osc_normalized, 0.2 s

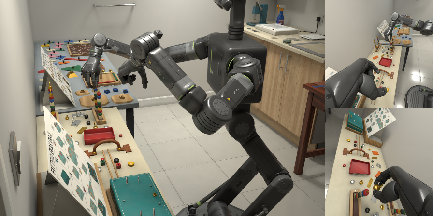R 610 -251 210, 0 0 -100, 43 90 0, 12, tips 16 32 124, 25 59 126, 6 59 125, -10 43 56, -22 42 51. L 431 202 375, -27 -28 -92, -76 65 2, 29, tips 15 -16 124, 15 -78 125, 6 -44 74, -10 -41 66, -22 -39 59. Base. Camera 525 1438 826, -14 -90 -41, -99 15 1

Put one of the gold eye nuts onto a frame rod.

[0.009, 0.013, -0.023, -0.001, 0.005, 0.136, 1.00, 0.000, 0.000, 0.000, -0.006, -0.003, 0.000, 0.000, 0.000, 0.000, 0.000, 0.000, 0.000, 0.000, 0.000, 0.000, 0.000, 0.000, 0.000, 0.000, 0.000, 0.000, 0.38, 0.000, 0.000, 0.000, 0.000, 0.000, 0.000, 0.000, 0.000, 0.000, 0.000, 0.000, 0.000, 0.000, 0.000, 0.000, 0.000, 0.000, 0.000]
